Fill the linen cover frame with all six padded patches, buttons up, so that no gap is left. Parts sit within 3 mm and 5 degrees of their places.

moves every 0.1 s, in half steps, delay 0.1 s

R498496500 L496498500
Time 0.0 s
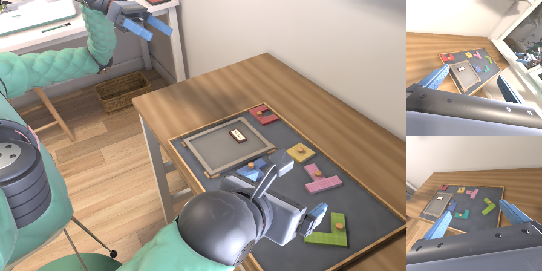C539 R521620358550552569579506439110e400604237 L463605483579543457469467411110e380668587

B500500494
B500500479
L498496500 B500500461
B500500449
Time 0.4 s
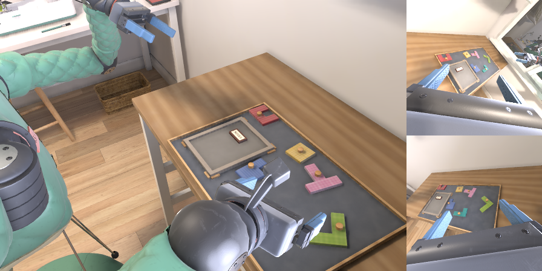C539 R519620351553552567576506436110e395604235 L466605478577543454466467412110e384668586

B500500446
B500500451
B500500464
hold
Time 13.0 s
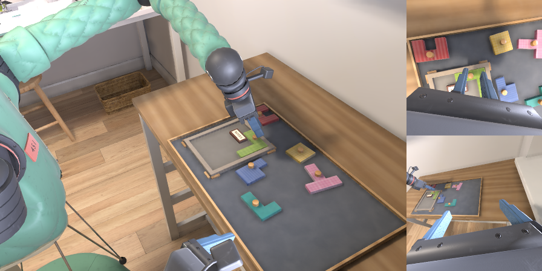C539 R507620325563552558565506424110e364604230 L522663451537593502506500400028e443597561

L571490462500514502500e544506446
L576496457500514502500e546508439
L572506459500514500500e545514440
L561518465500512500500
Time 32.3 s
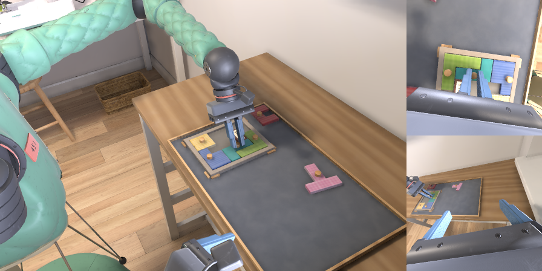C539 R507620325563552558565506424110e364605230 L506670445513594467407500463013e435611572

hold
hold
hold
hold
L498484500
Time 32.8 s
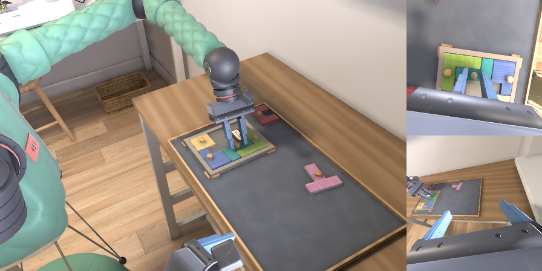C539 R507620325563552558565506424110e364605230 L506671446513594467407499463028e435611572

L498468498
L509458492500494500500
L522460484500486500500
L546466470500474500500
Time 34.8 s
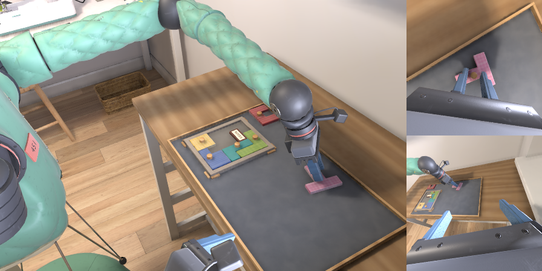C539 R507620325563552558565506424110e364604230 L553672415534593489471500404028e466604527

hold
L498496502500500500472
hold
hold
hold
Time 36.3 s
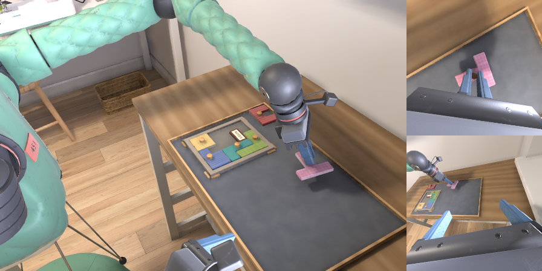C539 R507620325563552558565506424110e364604230 L543661422535593491474500403013e460596536

L395488573500492500500
L391496575500490502500
L391500575500490502500e442488579
L391500575500490502500e438488577
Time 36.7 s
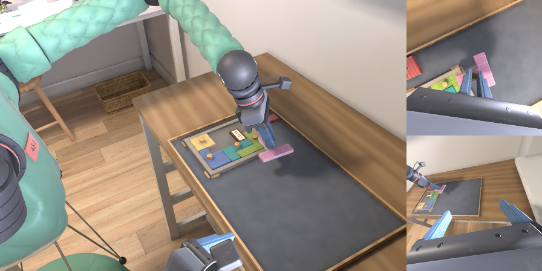C539 R507620325563552558565506424110e364604230 L524660435536593492480500402013e451593550

L387500578500490502500e432490578
L398502570500490502500
L411508562500492502500
L433516546500494502500
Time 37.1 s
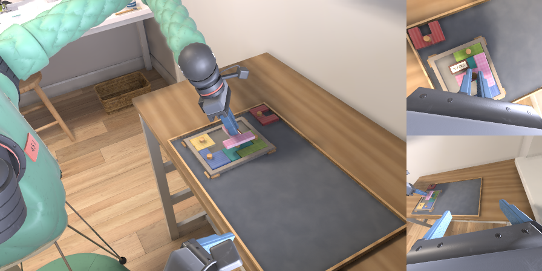C539 R507620325563552558565506424110e364604230 L503661450536593495487500401013e437591567

L453524532500496502500
L472528517
L489528508500498500500
L496518503e506508497
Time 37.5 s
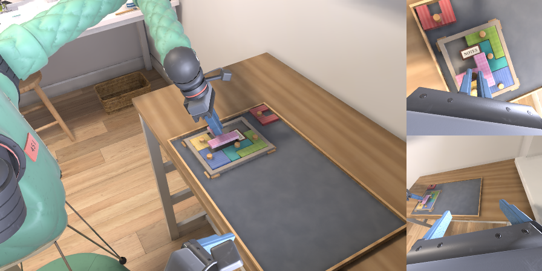C539 R507620325563552558565506424110e364604230 L494666456535594496489500401013e430594574

L498506500
hold
hold
hold
hold
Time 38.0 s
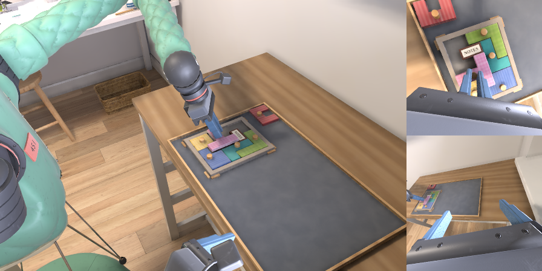C539 R507620325563552558565506424110e364604230 L494668456535593496490500401013e430595574

L498498498
L498500498
L498504500
L498506500
L496506501
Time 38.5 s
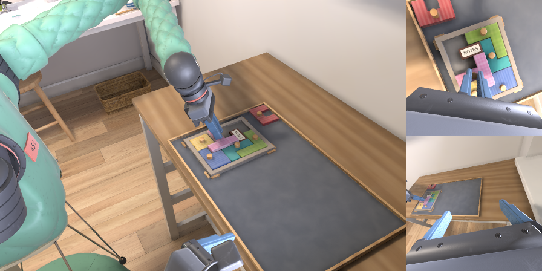C539 R507620325563552558565506424110e364604230 L495669456535593496490500401013e431595574

L496506501
L498506500
hold
hold
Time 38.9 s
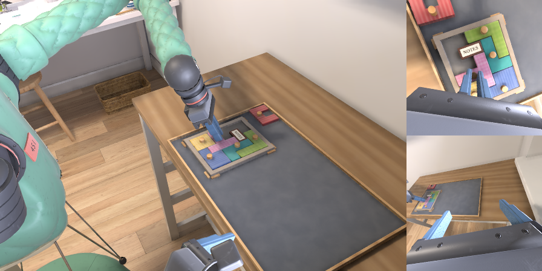C539 R507620325563552558565506424110e364604230 L494670456535593496490500401013e431596574

hold
L496498503500500500515
hold
hold
L498498500
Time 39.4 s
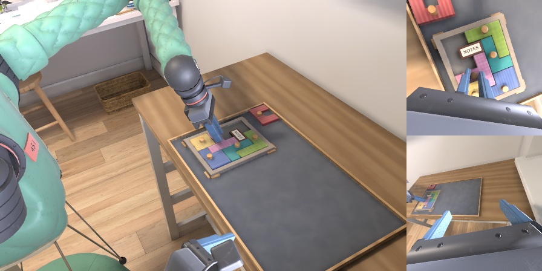C539 R507620325563552558565506424110e364604230 L494671456535594496490500401027e431596574

L498492500
L498476500
L503462504500496500500
L512456512500488500500
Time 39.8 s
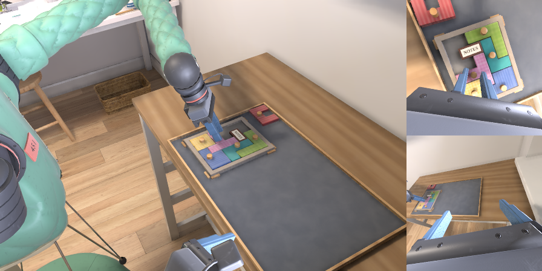C539 R507620325563552558565506424110e364604230 L494668456535594496490500401028e431596574

L529462526500478500500e499480496
L552472546500462500500e503484493
L571484561500448500500e510486486
L583492571500436500500
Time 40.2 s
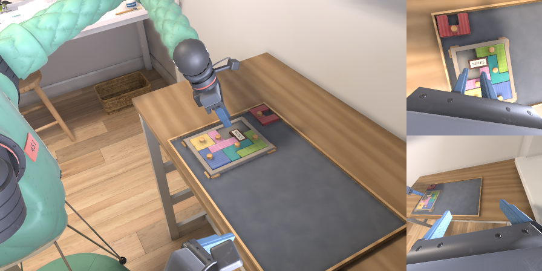C539 R507620325563552558565506424110e364604230 L503661463535594503511500401028e430591573

L585498573500434500500
L581508569500438500500
L567520558500450500500e525510480
L546526541502464500500e523514482
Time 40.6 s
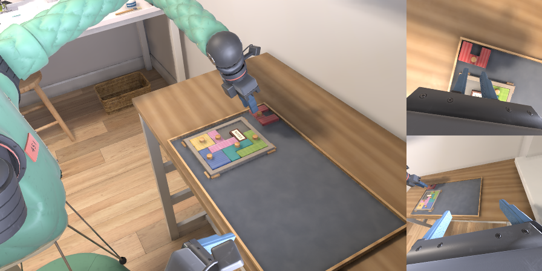C539 R507620325563552558565506424110e364604230 L522663478528594519556500417028e434592570

L527528526502476500500e520520486
L510528512e515522491
L503524504e509514494
L498518500
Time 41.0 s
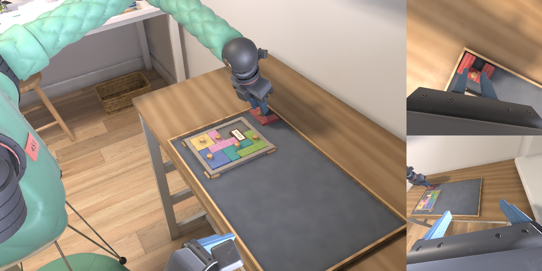C539 R507620325563552558565506424110e364604230 L526669482526594522565500424028e436594569

L496512499
hold
L498500500
hold
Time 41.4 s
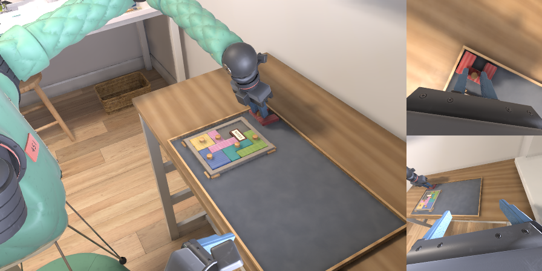C539 R507620325563552558565506424110e364605230 L525671481526594522564500423028e436596568

hold
L498498500500500500472
hold
hold
hold
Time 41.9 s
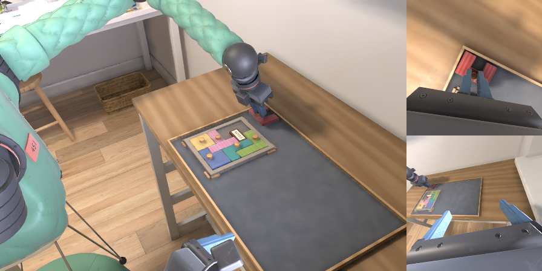C539 R507620325563552558565506424110e364605230 L526672481526594522564500423013e437596568

L498492500
L498478500
L496464501500504498500
L489458498500512498500
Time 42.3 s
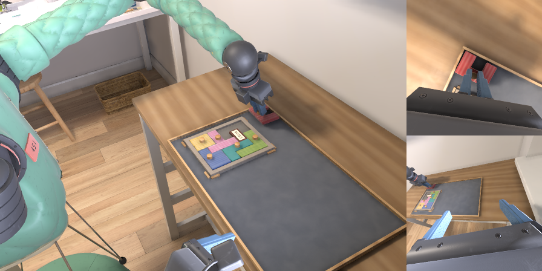C539 R507620325563552558565506424110e364605230 L526669481526594522564500423013e436595568

L483458493500526500500
L476462488500546500500
L469470483500562500500e472494525
L462484478500572500500e469504530
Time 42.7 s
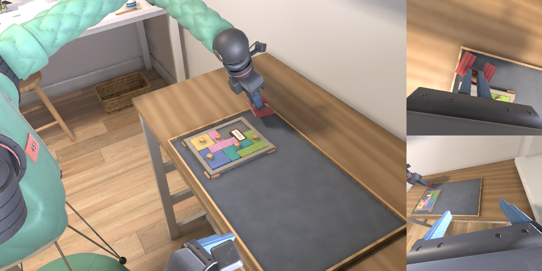C539 R507620325563552558565506424110e364605230 L522661479531594515543500410013e432592571

L459494476498578500500e469514530
L459500474498582500500
L459496474500582500500
L455498475500582500500
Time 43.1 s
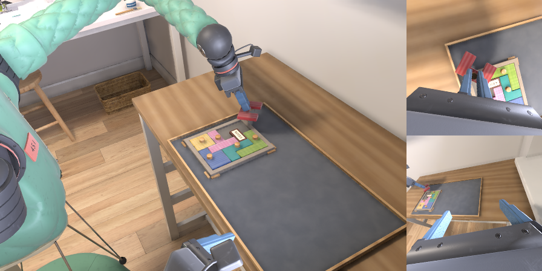C539 R507620325563552558565506424110e364604230 L514660474534594496487500401013e425593578

L458500477500576500500e479520520
L462504480498570500500
L468508481498560500500
L476518488500544500500
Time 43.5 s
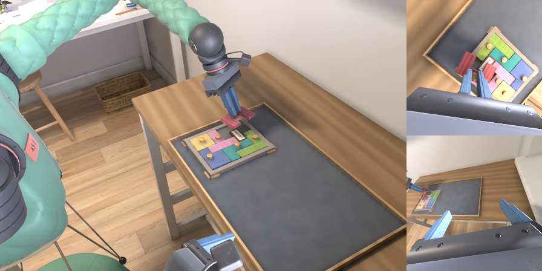C539 R507620325563552558565506424110e364605230 L506661469528594479439500421013e419598583

L483524493500526500500
L491526497500512500500
L496522501
L498510500500500500500
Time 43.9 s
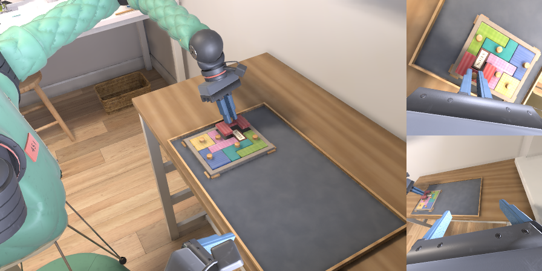C539 R507620325563552558565506424110e364605230 L503667468524594475426500433013e419603584

L498502500
hold
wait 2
L498500500
L498502500
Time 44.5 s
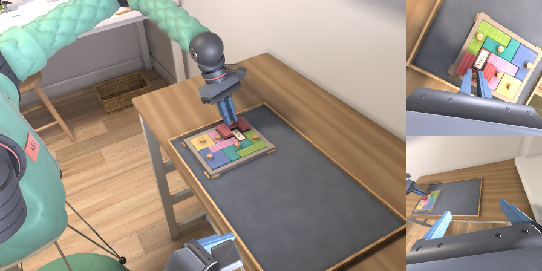C539 R507620325563552558565506424110e364605230 L504668467523594475426500432013e419604584

L498504500
L498504500
L498506500
L498506500
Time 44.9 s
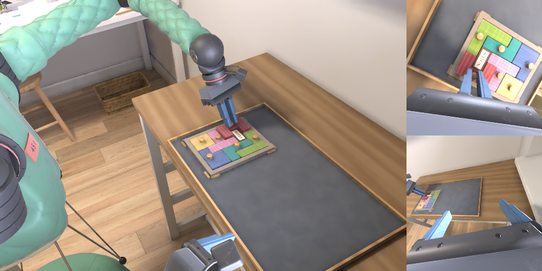C539 R507620325563552558565506424110e364605230 L504669467523594475426500432013e419604584

L496506503e504498497
L496504503e504498497
hold
L498498500
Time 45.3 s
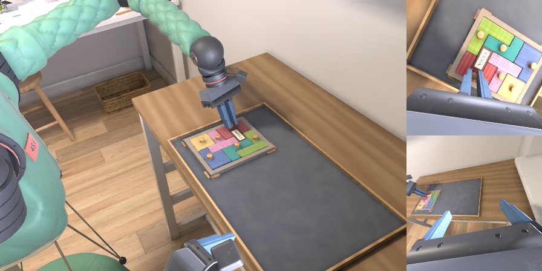C539 R507620325563552558565506424110e364604230 L504671468524594475426500432013e419604584

hold
hold
L498498500500500500515
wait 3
L498492500
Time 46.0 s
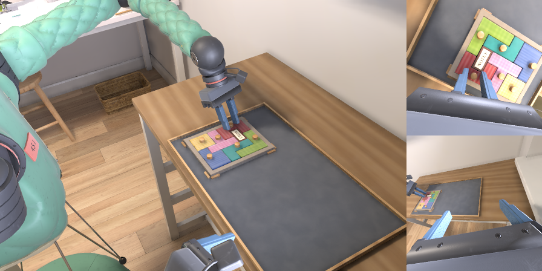C539 R507620325563552558565506424110e364604230 L504671467523594475426500432028e419604584

L498476500
L496456503
L491438508
L485424517
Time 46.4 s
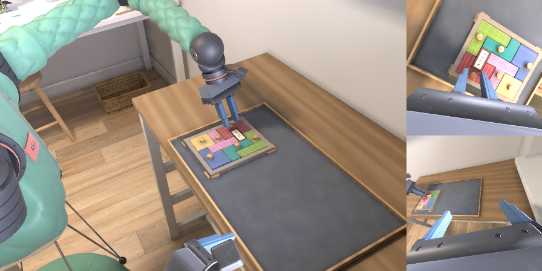C539 R507620325563552558565506424110e364604230 L503665468523594475426500432028e418601585

L477412522e473462511
L474408527e466456514
L474418527
L476434524
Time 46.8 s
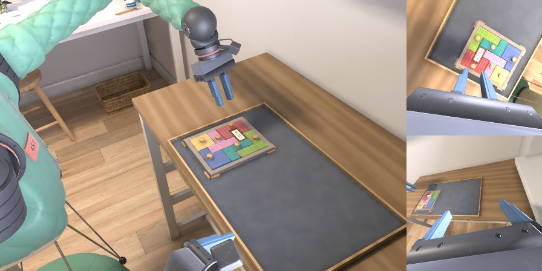C539 R507620325563552558565506424110e364604230 L500650472524594475426500432028e412595587

L483458517
L490474510
L495488505
hold
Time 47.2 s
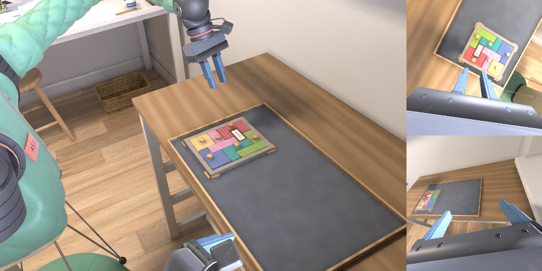C539 R507620325563552558565506424110e364604230 L496640475523594475426500432028e407591589

hold
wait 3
L498500500
hold
hold
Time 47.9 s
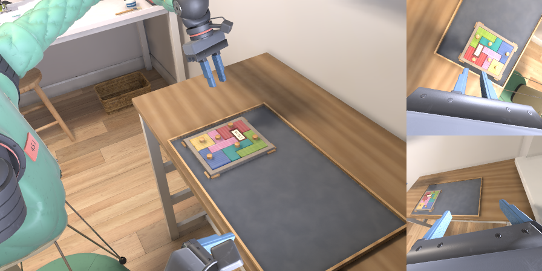C539 R507620325563552558565506424110e364604230 L496640475523594475426500432028e407591589

hold
hold
hold
hold
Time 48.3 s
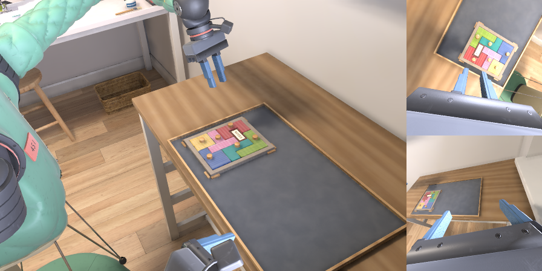C539 R507620325563552558565506424110e364604230 L496640475523594475426500432028e407591589

hold
hold
hold
hold
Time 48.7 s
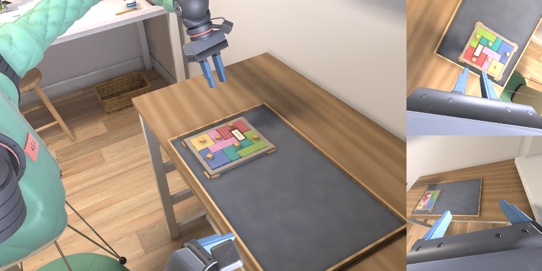C539 R507620325563552558565506424110e364604230 L496640475523594475426500432028e407591589

done
